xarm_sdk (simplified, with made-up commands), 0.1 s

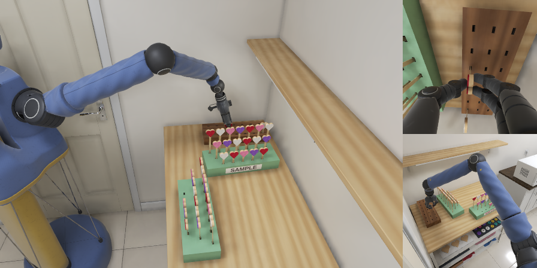R 763 -820 130, 15 -23 -96, 84 54 0, 7, tips 0 -15 176, 15 15 178, -15 14 178. Base. Camera -531 -1324 1119, 70 37 -61, 47 -88 0
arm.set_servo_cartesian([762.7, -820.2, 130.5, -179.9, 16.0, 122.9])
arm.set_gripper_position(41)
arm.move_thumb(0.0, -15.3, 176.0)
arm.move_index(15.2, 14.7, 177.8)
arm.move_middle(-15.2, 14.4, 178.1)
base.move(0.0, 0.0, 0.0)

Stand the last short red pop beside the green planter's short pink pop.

arm.set_servo_cartesian([762.0, -820.1, 149.3, -179.8, 16.0, 122.9])
arm.set_gripper_position(0)
arm.move_thumb(0.0, -7.6, 172.7)
arm.move_index(15.2, 7.9, 175.8)
arm.move_middle(-15.2, 8.8, 175.8)
